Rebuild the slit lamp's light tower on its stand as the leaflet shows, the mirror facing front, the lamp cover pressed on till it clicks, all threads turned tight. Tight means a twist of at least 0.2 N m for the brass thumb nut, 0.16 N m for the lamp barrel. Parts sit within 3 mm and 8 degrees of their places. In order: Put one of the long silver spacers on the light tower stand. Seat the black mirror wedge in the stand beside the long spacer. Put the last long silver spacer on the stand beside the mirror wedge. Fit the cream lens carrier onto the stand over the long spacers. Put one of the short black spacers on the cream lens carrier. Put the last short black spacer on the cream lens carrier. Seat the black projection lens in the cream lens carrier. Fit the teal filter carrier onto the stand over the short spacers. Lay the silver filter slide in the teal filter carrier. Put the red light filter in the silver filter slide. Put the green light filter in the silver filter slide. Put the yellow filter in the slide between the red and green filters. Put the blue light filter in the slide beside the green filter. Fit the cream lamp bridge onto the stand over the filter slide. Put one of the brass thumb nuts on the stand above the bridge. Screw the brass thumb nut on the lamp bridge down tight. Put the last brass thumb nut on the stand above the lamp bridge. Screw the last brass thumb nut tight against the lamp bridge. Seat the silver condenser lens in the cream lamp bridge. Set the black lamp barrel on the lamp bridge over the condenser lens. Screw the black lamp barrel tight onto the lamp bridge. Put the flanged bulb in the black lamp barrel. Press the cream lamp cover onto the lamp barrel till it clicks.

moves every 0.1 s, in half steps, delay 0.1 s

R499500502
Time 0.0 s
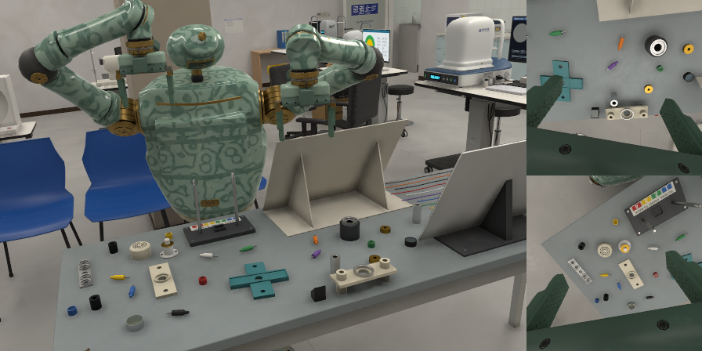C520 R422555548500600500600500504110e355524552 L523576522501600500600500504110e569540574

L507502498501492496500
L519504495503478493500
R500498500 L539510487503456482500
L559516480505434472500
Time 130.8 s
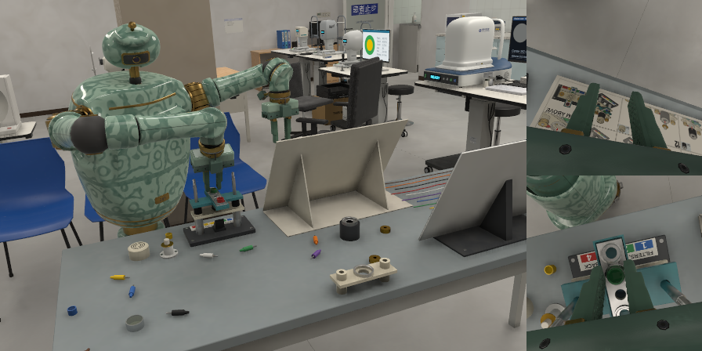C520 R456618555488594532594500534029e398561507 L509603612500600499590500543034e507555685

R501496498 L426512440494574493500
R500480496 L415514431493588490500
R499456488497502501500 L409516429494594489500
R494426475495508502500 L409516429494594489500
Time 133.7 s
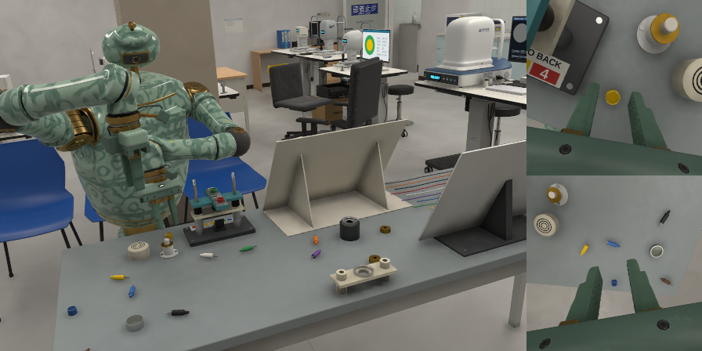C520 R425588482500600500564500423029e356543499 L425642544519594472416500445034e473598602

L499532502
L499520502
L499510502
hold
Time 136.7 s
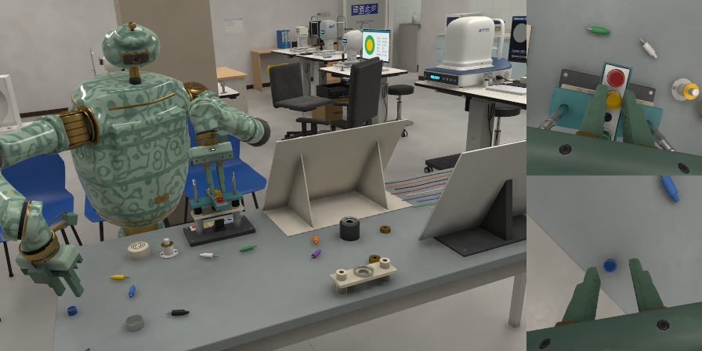C520 R387637462507594534598500479034e337568496 L463616540512594468406501466017e489594615

L498500499
hold
hold
L500504504499500502500
L501508507
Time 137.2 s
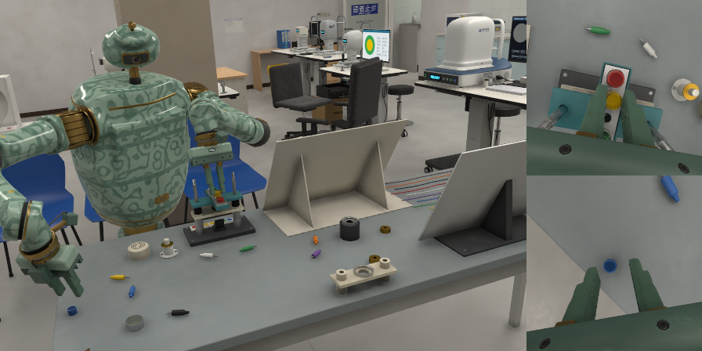C520 R387637462507594534598500479034e337568496 L463616540512594468406501466017e489594614

L502514505
L499516502
L497512501
hold
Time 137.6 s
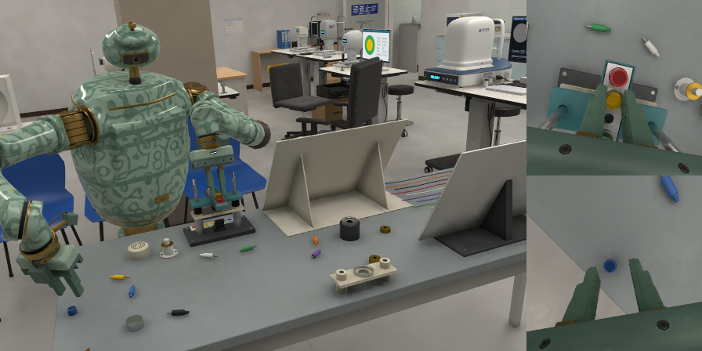C520 R387637462507594534598500479034e337568496 L463619540511594468406500466017e489597616

hold
hold
R495518506 L500502500500500500511
R491536511
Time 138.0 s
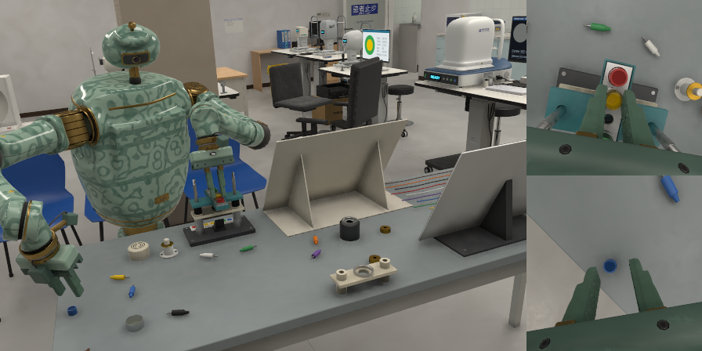C520 R387637462507594534598500479034e337568496 L463619540512594468406500466017e489597616

R491546509
R495542506 L499496502
R498532504 L499486506
R499520502498500499466 L499476508
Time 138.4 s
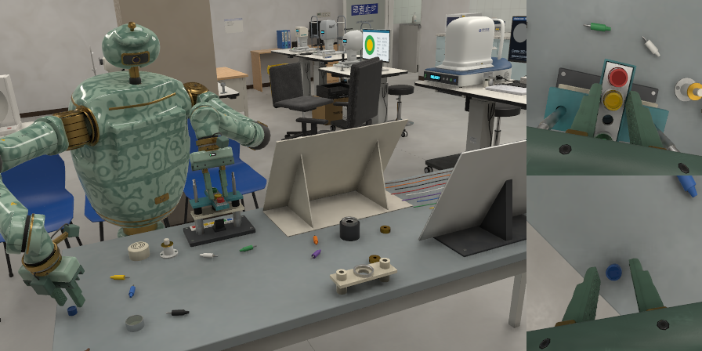C520 R385646464507594534598500479034e336571496 L463619540512594468406500466028e489597616

L497470507
L497470507
L498480505
R500500500 L499492502
